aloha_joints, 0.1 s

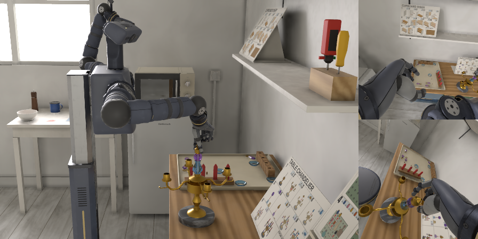R joints 41 97 -41 124 118 -60 -42, 371 -320 305, -1 -2 -100, 42 91 -2, 7, tips -3 31 124, 32 62 125, 7 45 69, -10 42 62, -22 41 56. L joints 82 126 -8 101 148 -106 49, 120 381 686, 17 -62 -77, -97 -26 -1, 27, tips 15 -18 124, 15 -76 125, 6 -44 74, -10 -40 66, -21 -39 59. Torso joints 744. Base. Camera 108 -1798 829, 12 96 -26, 99 -12 1
[1.429, 2.203, -0.135, 1.766, 2.583, -1.856, 0.855, 0.28, 0.015, -0.018, 0.124, 0.015, -0.076, 0.125, 0.006, -0.044, 0.074, -0.010, -0.040, 0.066, -0.021, -0.039, 0.059, 0.720, 1.687, -0.714, 2.167, 2.055, -1.039, -0.734, 0.07, -0.003, 0.031, 0.124, 0.032, 0.062, 0.125, 0.007, 0.045, 0.069, -0.010, 0.042, 0.062, -0.022, 0.041, 0.056, 0.744, 0.000, 0.000, 0.000]

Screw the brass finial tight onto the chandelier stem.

[1.429, 2.203, -0.136, 1.766, 2.583, -1.856, 0.855, 0.28, 0.015, -0.018, 0.124, 0.015, -0.075, 0.125, 0.006, -0.044, 0.074, -0.010, -0.040, 0.065, -0.021, -0.040, 0.059, 0.720, 1.686, -0.714, 2.167, 2.055, -1.039, -0.734, 0.00, 0.003, 0.039, 0.124, 0.027, 0.054, 0.124, 0.007, 0.045, 0.069, -0.010, 0.042, 0.062, -0.021, 0.041, 0.056, 0.744, 0.000, 0.000, 0.000]
